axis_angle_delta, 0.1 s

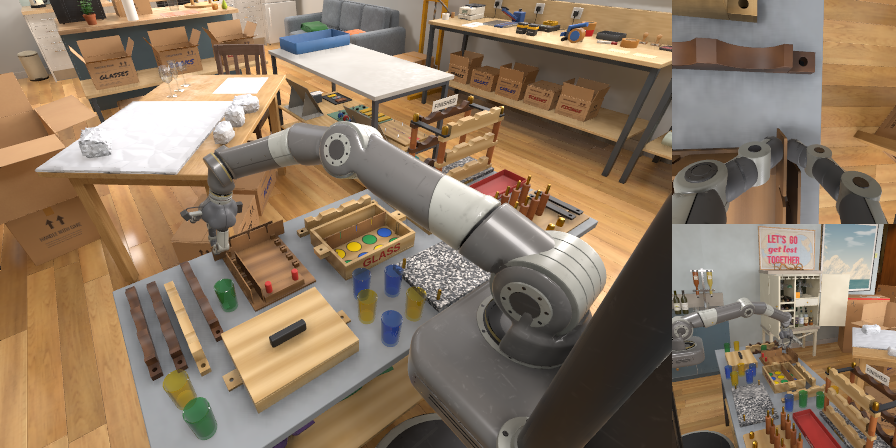R 818 292 65, 16 24 -96, 99 -5 15, 0, tips 0 -12 176, 30 121 160, 0 9 178, -30 122 159. Base. Camera -80 447 784, 66 -43 -62, -56 -82 -3

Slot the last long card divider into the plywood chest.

position: 0.0 0.0 0.0; gripper: 0.0; thumb: 0.0 1.6 -0.8; index: 0.0 -0.8 0.6; middle: 0.0 -2.4 -1.3; ring: 0.0 -0.8 0.6
base: 0.0 0.0 0.0
